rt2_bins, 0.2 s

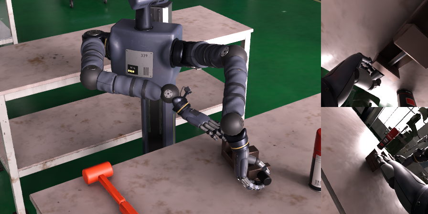R 388 363 37, 10 24 -97, 19 95 26, 31, tips 56 104 74, 27 145 95, 4 154 102, -17 145 97, -40 123 85. L 579 602 54, -21 82 -54, -41 42 81, 29, tips 15 -24 124, 21 -68 126, 4 -68 126, -13 -66 122, -28 -69 110. Camera 1953 729 1064, -83 -29 -48, -32 95 -2

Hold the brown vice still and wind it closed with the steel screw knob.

0 128 128 128 128 128 128 181 128 128 128 128 128 128 129 128 129 128 128 128 128 128 128 128 129 128 97 103 130 225 130 106 120 128 138 125 128 131 126 128 128 128 128 128 128
